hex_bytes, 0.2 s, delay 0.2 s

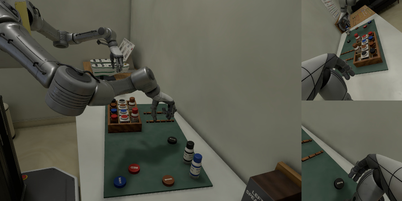R 86 473 828, 1 100 1, 92 -1 38, 51, tips 13 17 134, 25 85 135, 7 85 135, -11 43 71. L -210 425 1369, 0 100 0, -64 0 77, 60, tips 12 -13 134, 26 -89 136, 7 -89 135, -11 -44 71. Base. Camera 636, 3 43 90, 100 -7 0

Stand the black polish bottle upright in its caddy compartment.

5EB8E68048167EB8148178008008008008008008008008008008008008008008008008008006C5800800800800800800800800800800800800800800800
